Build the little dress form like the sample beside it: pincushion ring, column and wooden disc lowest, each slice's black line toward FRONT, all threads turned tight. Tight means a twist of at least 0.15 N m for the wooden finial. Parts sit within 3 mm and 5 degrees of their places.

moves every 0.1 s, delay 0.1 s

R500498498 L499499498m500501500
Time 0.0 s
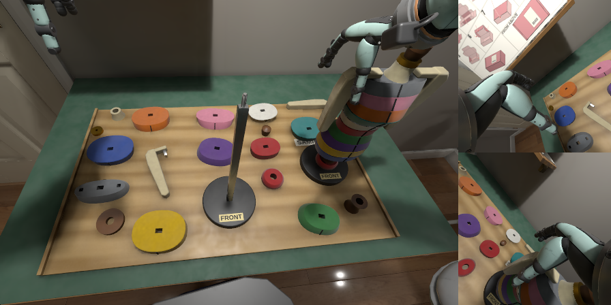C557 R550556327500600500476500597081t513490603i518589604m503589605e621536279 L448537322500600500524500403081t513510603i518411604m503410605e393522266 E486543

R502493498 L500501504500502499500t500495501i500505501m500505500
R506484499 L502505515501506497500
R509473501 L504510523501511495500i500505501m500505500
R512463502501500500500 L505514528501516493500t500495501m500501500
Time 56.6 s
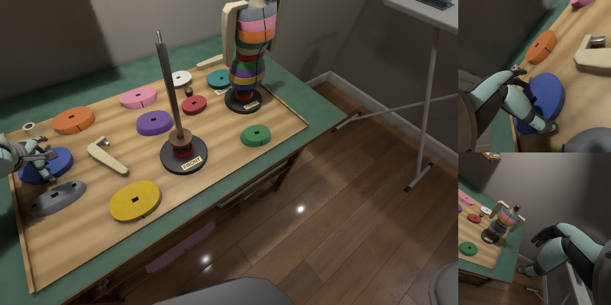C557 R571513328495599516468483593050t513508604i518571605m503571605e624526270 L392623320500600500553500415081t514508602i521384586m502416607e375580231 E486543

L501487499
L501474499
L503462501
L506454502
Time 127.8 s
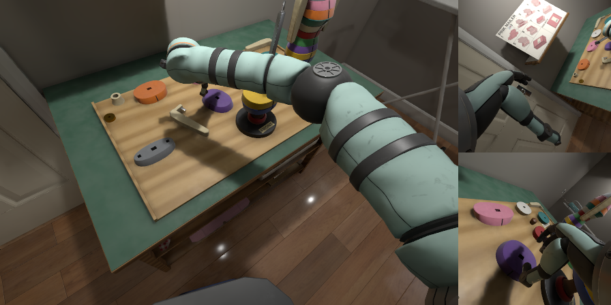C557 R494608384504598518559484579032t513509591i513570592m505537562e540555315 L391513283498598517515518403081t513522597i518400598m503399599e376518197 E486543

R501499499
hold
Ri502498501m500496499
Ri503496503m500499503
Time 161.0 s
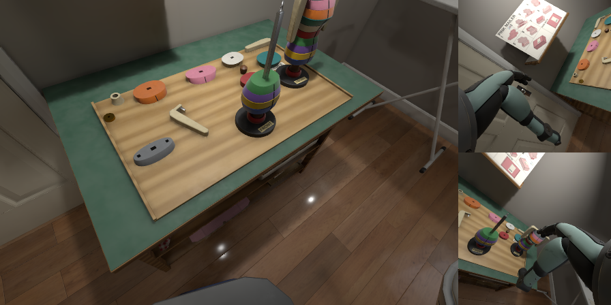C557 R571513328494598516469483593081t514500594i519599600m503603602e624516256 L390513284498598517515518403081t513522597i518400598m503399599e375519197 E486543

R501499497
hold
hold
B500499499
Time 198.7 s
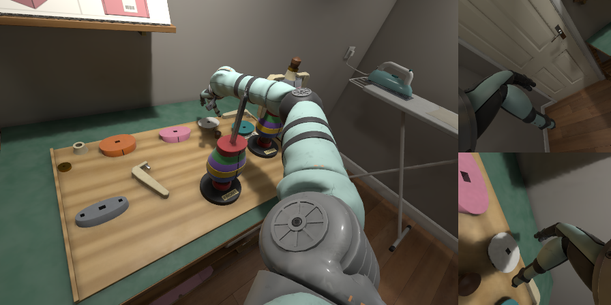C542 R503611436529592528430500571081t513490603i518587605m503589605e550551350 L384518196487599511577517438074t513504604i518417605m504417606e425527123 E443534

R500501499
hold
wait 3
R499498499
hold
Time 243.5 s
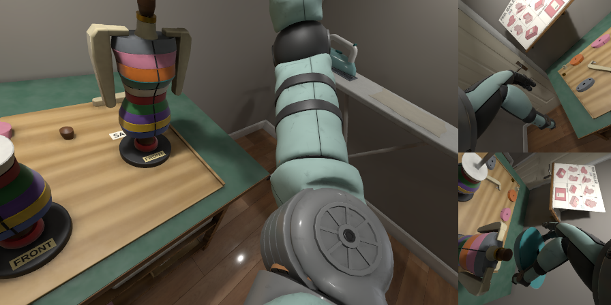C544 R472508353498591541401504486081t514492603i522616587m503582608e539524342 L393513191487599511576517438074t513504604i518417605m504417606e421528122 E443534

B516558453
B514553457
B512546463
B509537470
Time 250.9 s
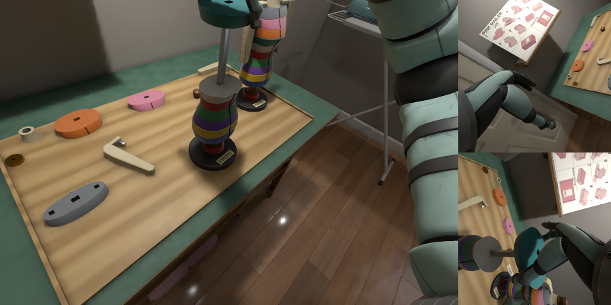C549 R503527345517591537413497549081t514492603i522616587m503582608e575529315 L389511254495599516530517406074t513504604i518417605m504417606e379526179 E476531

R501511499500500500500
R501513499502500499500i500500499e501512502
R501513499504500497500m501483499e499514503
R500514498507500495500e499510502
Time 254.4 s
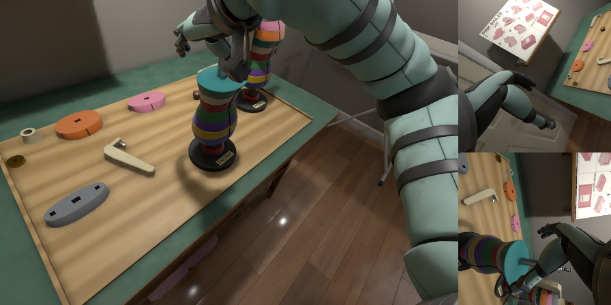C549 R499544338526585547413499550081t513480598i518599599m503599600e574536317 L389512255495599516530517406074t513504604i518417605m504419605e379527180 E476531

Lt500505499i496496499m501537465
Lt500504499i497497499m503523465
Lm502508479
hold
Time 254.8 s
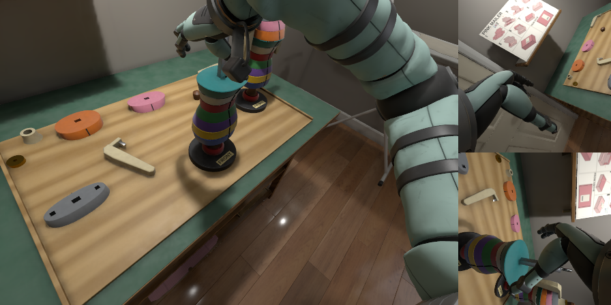C549 R499544338526585547413499550081t513480598i518598599m503599600e574536317 L389512255495599516530517406061t513510603i513411604m505461572e379527180 E476531

Lm500501497
R502498498 Lm500500498
R503496490499502501500
R505491482497504503500
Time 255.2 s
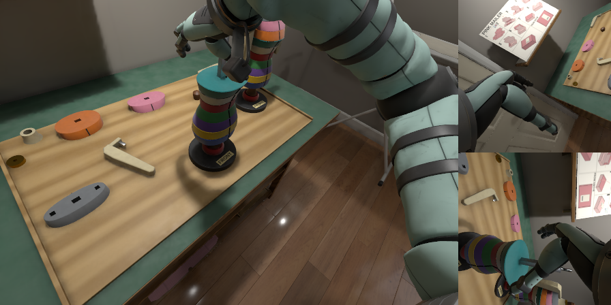C549 R499544338526585547413499550081t513480598i518598599m503599600e574536317 L389512255495599516530517406061t513511603i513411604m505463563e379527179 E476531

R510479478496506505500
R516466478495508507500
R522457482493509508500
R527452487493510509500e518473484
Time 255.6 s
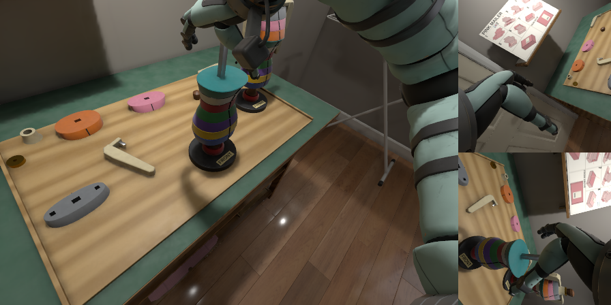C549 R503536329523589540418496557081t513480598i518598599m503599600e578526313 L389512255495599516530517406061t513511603i513411604m505463562e379527179 E476531

R532451492493511510500e519478483
R536454496493512511500
R541459501494512512500
R547466504494512512500
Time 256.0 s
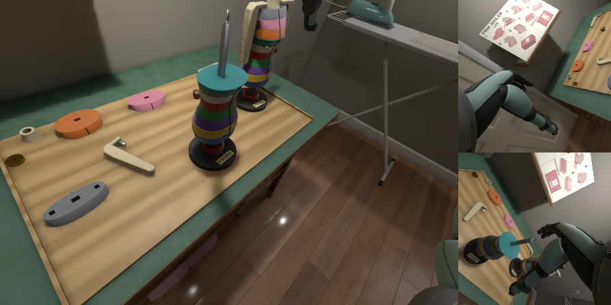C549 R514518325516595528428492569081t513480598i518598599m503599600e588515305 L389512254495599516530517406061t513511603i513411604m505463562e379527180 E476531

R553478506495512513500
R556489507496512513500
R554501505497510510500
R550508502498508508500
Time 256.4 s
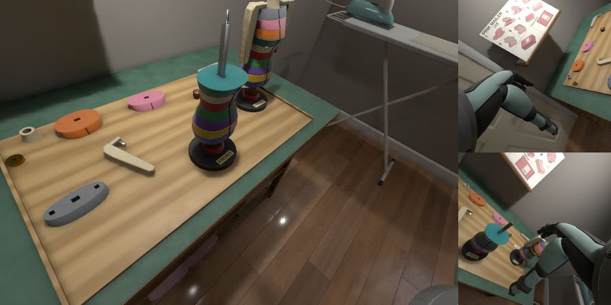C549 R537506327499598518446484583081t513480598i518598599m503599600e604517294 L389511254495599516530517406061t513511603i513411604m505463562e379527180 E476531

R541510498499505505500
R532508495
R524506494499501500500
R517504494
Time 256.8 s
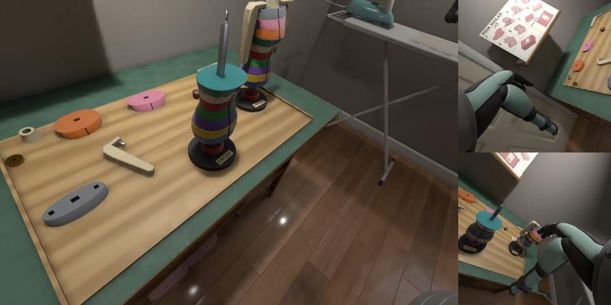C549 R554509327491598516454482587081t513480598i518598599m503599600e619521276 L389511254495599516530517406061t513511603i513411604m505463562e379526179 E476531

R509502496
hold
hold
R500498499
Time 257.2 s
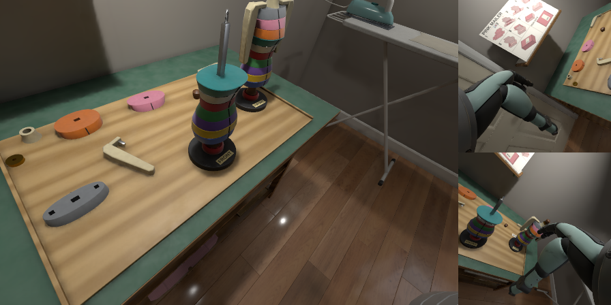C549 R560511325492598515455483587081t513480598i518598599m503599600e622521270 L389511255495599516530517406061t513511603i513411604m505463562e379526180 E476531

hold
B502493503
B504482509
B507469515
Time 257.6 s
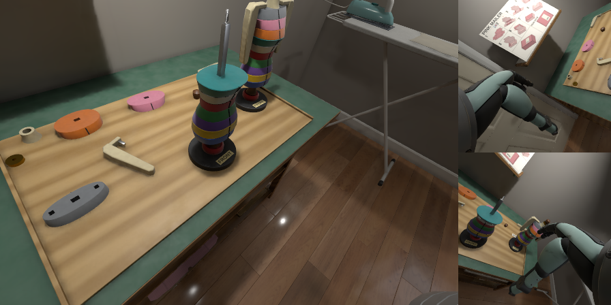C549 R560511325492599515455483587081t513480598i518598599m503599600e622521271 L389511254495599516530517406061t513511603i513411604m505463562e380526180 E476531

B511458520
B514449525
B515444528
B515441529
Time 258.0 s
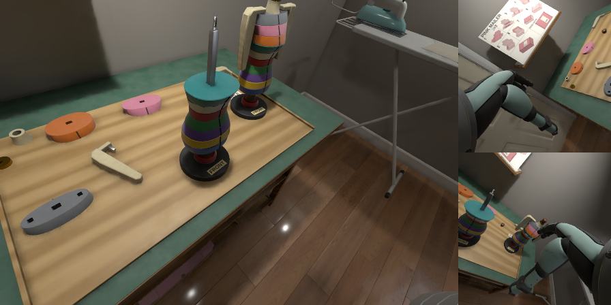C549 R560511326492598515455483587081t513480598i518598599m503599600e622522271 L390511255495599516530517406061t513511603i513411604m505463562e379526180 E476531

B515440529
B515443527
B514449525
B511457521
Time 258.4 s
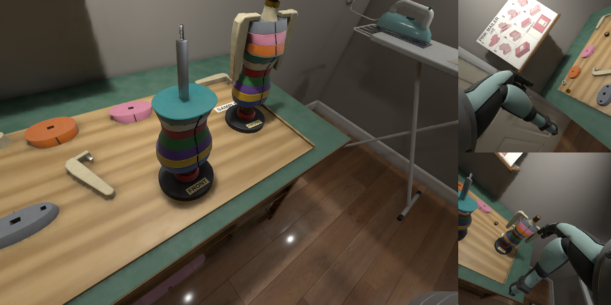C549 R560511325492598515455483587081t513480598i518598599m503599600e621521271 L389511255495599516530517406061t513511603i513411604m505463562e378527180 E476531

B508467516
B505479510
B502490505
B501492504
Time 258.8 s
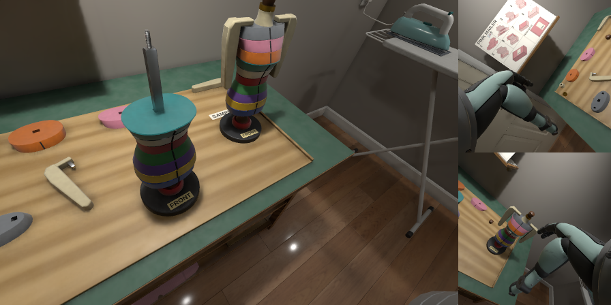C549 R560512325491599515455483587081t513480598i518598599m503599600e621521270 L389511254494599516530517406061t513511603i513411604m505463562e378527179 E476531

B501483508
B501470513
B502457518
R510502503500500501500 B503448522
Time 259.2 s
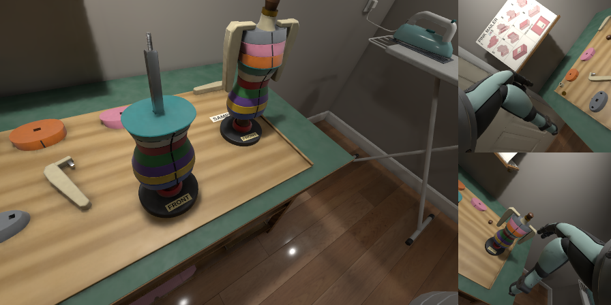C549 R560510325493599516454483587081t513480598i518598599m503599600e624522272 L389512255496599516530517406061t513511603i513411604m505463562e381526181 E476531

B503442526
B503439527
B503439527
R499498499 B503441526
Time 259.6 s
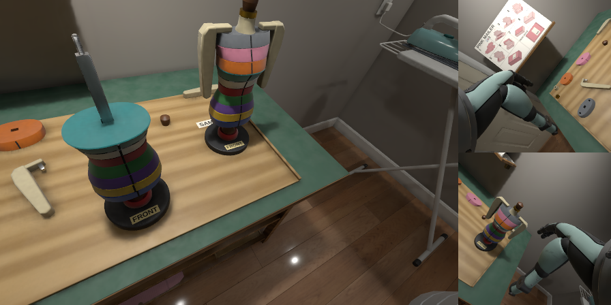C549 R560511325492598515455483587081t513480598i518598599m503599600e621521270 L389511255495599516530517406061t513511603i513411604m505463562e379526180 E476531

B503446524
B503455520
B502466515
B501477510
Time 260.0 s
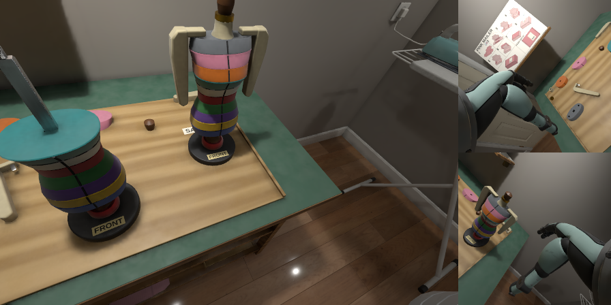C549 R560512325491598515455482587081t513480598i518598599m503599600e620521270 L389511255494599516530517406061t513511603i513411604m505463562e377526179 E476531

B500490505
hold
hold
hold
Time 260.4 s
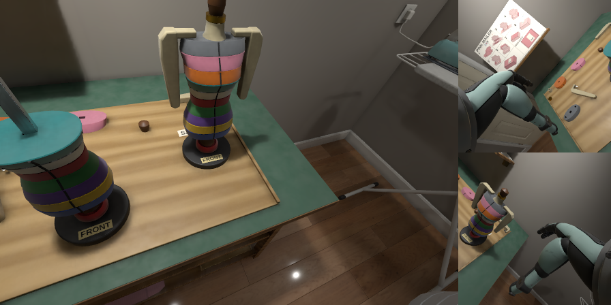C549 R559511325492598515455482587081t513480598i518598599m503599600e621521271 L388511254495599516530517406061t513511603i513411604m505463562e378527179 E476531

hold
hold
hold
hold
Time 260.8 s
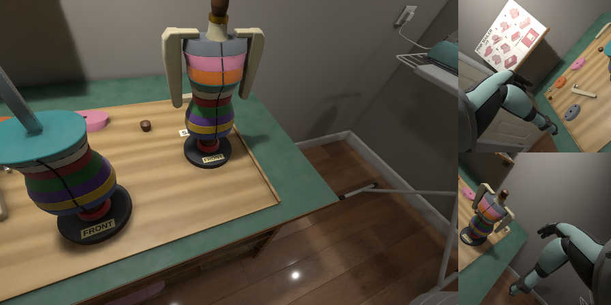C549 R560511325492598515455482587081t513480598i518598599m503599600e621521270 L389511255495599516530517406061t513511603i513411604m505463562e379526179 E476531

hold
E507500
E529500
E561500
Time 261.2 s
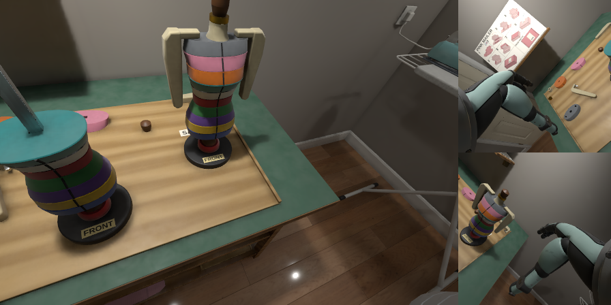C549 R560511325492598516455482587081t513480598i518598599m503599600e622521270 L389511255495599516530517406061t513511603i513411604m505463562e379526180 E476531

E593500
E614500
E618500
E604500
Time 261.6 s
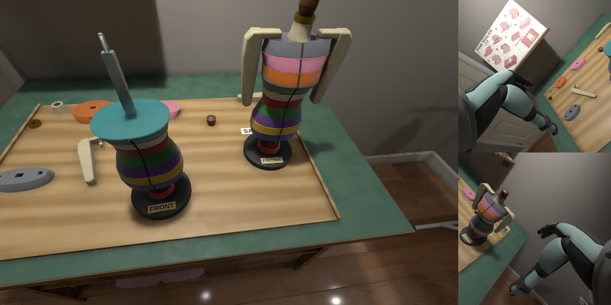C551 R588511301497598517485482597081t513480598i518598599m503599600e629521229 L403511289500599517498517401061t513511603i513411604m505463562e370526221 E496531

E574500
hold
hold
hold
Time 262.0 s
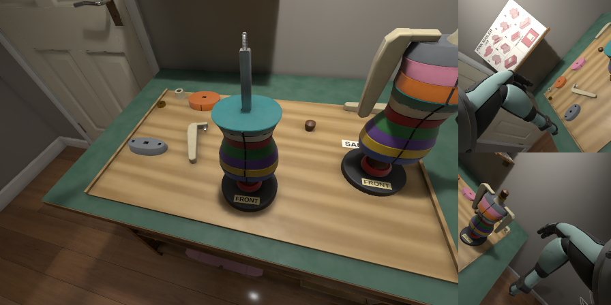C550 R608511266503598517520482596081t513480598i518598599m503599600e621521184 L430511318506599516464517408061t513511603i513411604m505463562e375526266 E517531

hold
hold
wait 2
L504506505t500495501i500505501
L508516512t500491500i500510498
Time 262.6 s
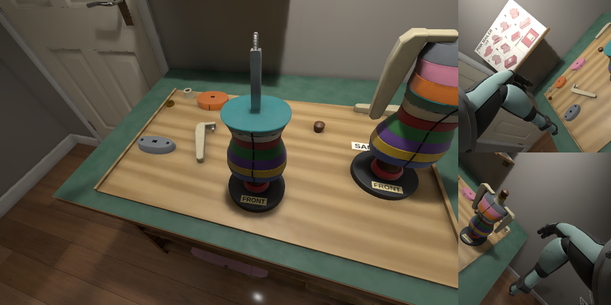C550 R608511264504598517522482596081t513480598i518598599m503599600e620521182 L432511319506599516462517409061t513511603i513411604m505463562e376526269 E518531

L507528518t500489495i500512493
L503539521t500487489i500511489
L497547523500499499500t500489490i500506492
L492551524499498499500t500495499i500503500m500500499
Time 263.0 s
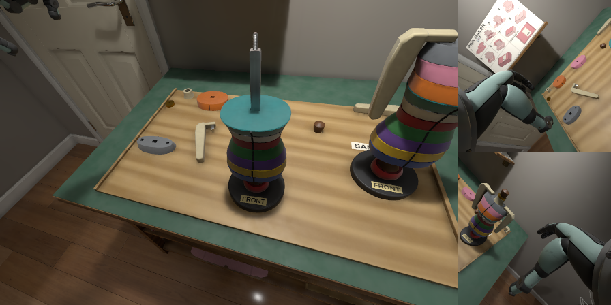C550 R608511264504598517522482596081t513480598i518598599m503599600e620521182 L435523327506599516462517409040t513497600i513426599m505463562e375533272 E518531

L492551526498497499500t500500498i500500498m500501500
L494549529498496498500t500499497i500501498m500500501e504541510
L500546533498496498500t500496498i500503499m500500499e509536514
L507543537498495498500t500501498i500500497m500499500e513529517
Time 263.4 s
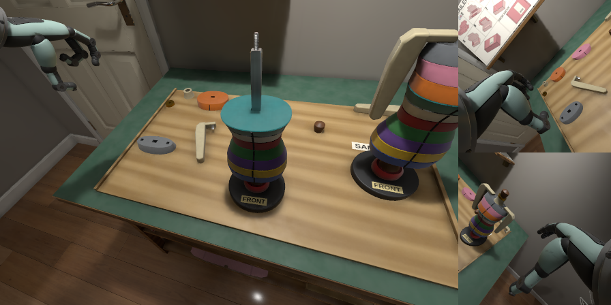C550 R608511263504598517522482596081t513480598i518598599m503599600e620521182 L432544337508599513466515407034t513492595i513429596m505464562e375552276 E518531

L514537541499495498500t500500499i500499500e519523523
L520531543499496498500t500498500i501503499m500500499e525520529
L526526544499497498500t500500499i500501498m500501500e533519534
L531522545500497499500t500499499i500501499e539518535
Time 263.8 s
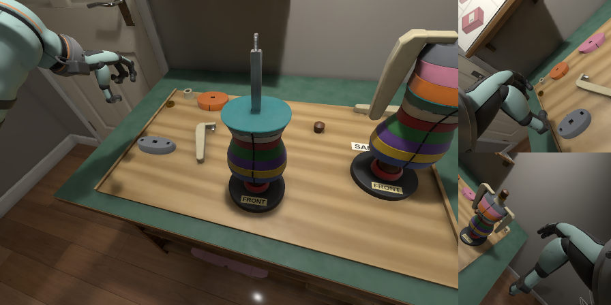C550 R608511264504598517522482596081t513480598i518598599m503599600e620521182 L437562355510599511472513405033t513491593i513430594m505463562e383563286 E518531

L534518544501498499500t500495498i500504499m500500499e544515534
L536517542t500501499i500499499m500500501e547513531
L538516541m500500501
L539516541501499500500
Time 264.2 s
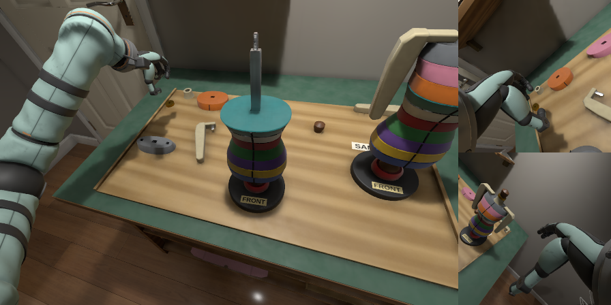C550 R608511263504598517522483596081t513480598i518598599m503599600e620521181 L450573374511599509475511404027t513488592i513433592m505463561e401570300 E518531

L538518538
L535521533
L526523525
L516524516
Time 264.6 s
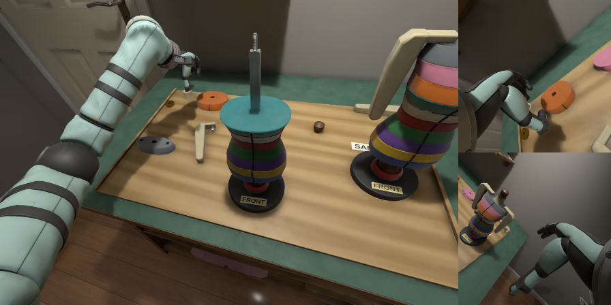C550 R608511263504598517522483596081t513480598i518598599m503599600e620521181 L469584393511599509476511404032t513491591i513431591m505464563e422570309 E518531

L507521508
L502515503
L500507500
L499501499
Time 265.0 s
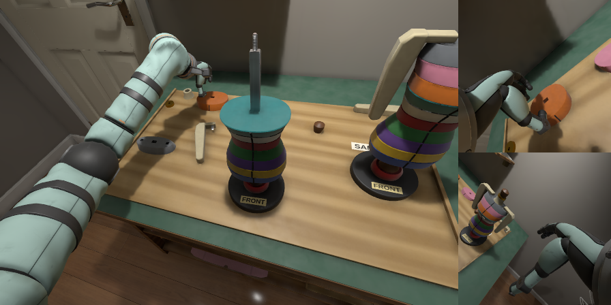C550 R608511263504598517522482596081t513480598i518598599m503599600e620521181 L474593398511599509476512404032t513491591i513431591m505464563e428573310 E518531

L499499499
hold
Li503503502m500503500
Lm500500504
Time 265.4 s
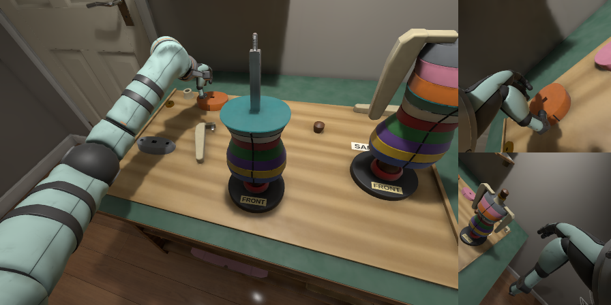C550 R608511263504598517522482596081t513480598i518598599m503599600e620521181 L474594398511599510476512404032t513491591i513431591m505464563e428573309 E518531

Li503503502m499499505
Li503493501m499498505
L499498499i503493501m499498505
Li502493501m500498505
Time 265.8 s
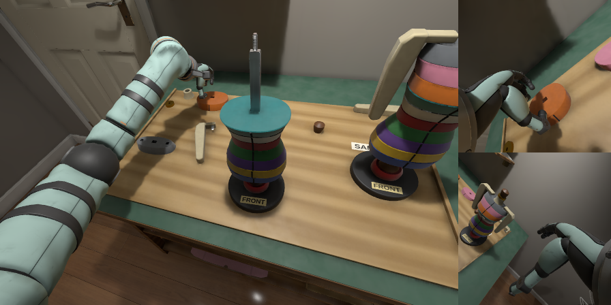C550 R608511263504598517522482596081t513480598i518598599m503599600e620521181 L474594398511599510476512404032t513491591i517430594m504464568e428573309 E518531

Li501493500m500498505
Li501493500m500497505
Li501492500m500497505
Li501492499m500497505
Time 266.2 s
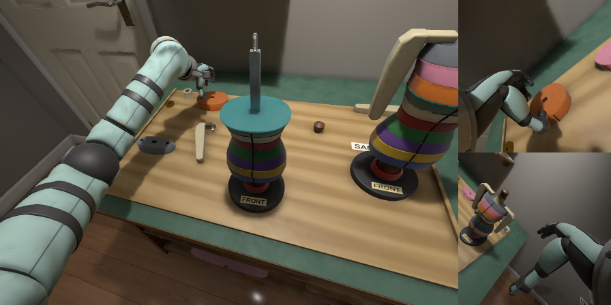C550 R608511263504598517522482596081t513480598i518598599m503599600e620521181 L474594398511599510476512404038t513491591i519421595m504461574e428573309 E518531

Li500492499m500496505
Li500493499m500496505
Li500495499m500496505
Li500496500m500496504
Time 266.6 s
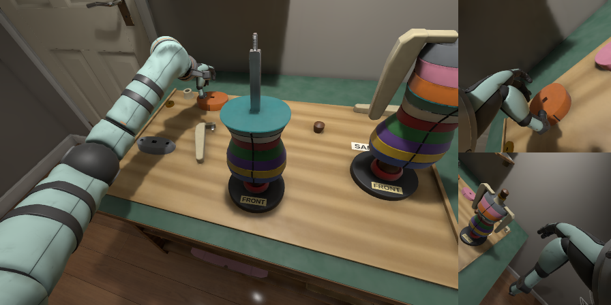C550 R608511263504598517522482596081t513480598i518598599m503599600e620521181 L474594398511599510476512404045t513491591i520411594m504456581e428573309 E518531

Li500497500m500495504
Li500497500m500495504
Li500497500m500495504
Lm500495504
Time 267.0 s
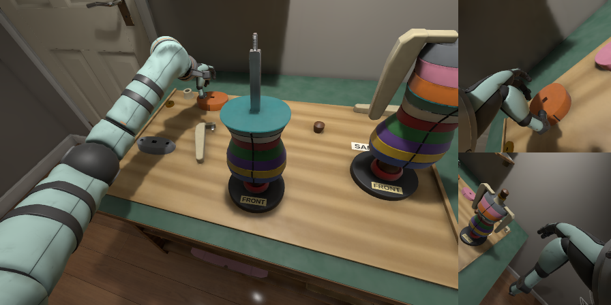C550 R608511263504598517522482596081t513480598i518598599m503599600e620521181 L474594398511599510476512404050t513491591i520407594m504451586e428573309 E518531

Li500497500m500494504
Lm500494503
Li501497500m500494503
Lm500494503
